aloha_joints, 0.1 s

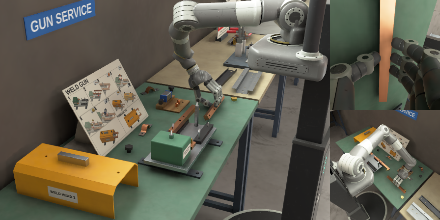R joints -30 89 -51 97 34 80 102, 400 -121 31, -58 -6 -81, -81 -9 58, 16, tips 0 -20 174, 30 19 179, 0 19 178, -30 20 179. Torso joints 996. Base. Camera -301 1595 851, 45 -79 -42, -87 -49 0
[-0.521, 1.553, -0.896, 1.696, 0.600, 1.390, 1.786, 0.11, 0.000, -0.020, 0.174, 0.030, 0.019, 0.179, 0.000, 0.019, 0.178, -0.030, 0.020, 0.179, 0.996, 0.000, 0.000, 0.000]

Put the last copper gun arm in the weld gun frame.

[-0.541, 1.501, -0.897, 1.789, 0.750, 1.267, 1.741, 0.11, 0.000, -0.022, 0.175, 0.030, 0.020, 0.179, 0.000, 0.021, 0.178, -0.030, 0.021, 0.179, 0.995, 0.000, 0.000, 0.000]
